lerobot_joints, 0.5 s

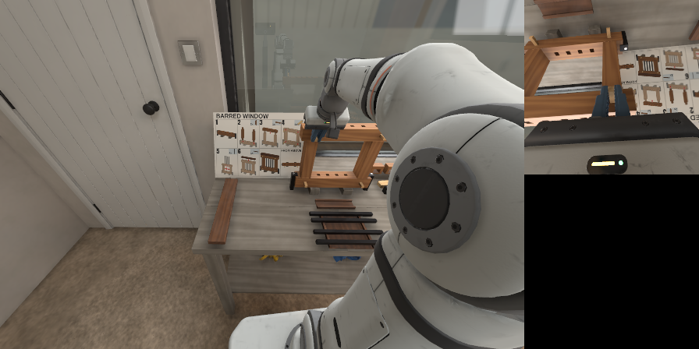R joints 12 -5 102 3 54 -6, 534 -89 1039, 49 -6 -87, 11 99 0, 9. Torso joints 269. Base. Camera 9 142 1312, 78 -8 -62, -10 -100 0
{"j1.pos": 11.8, "j2.pos": -5.2, "j3.pos": 102.0, "j4.pos": 3.1, "j5.pos": 54.1, "j6.pos": -6.3, "grip.pos": 8, "t1.pos": 268.5, "forward.pos": 0.0, "left.pos": 0.0, "turn_left.pos": 0.0}

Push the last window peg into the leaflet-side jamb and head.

{"j1.pos": 11.6, "j2.pos": -3.2, "j3.pos": 100.0, "j4.pos": 3.0, "j5.pos": 54.1, "j6.pos": -6.1, "grip.pos": 0, "t1.pos": 268.5, "forward.pos": 0.0, "left.pos": 0.0, "turn_left.pos": 0.0}
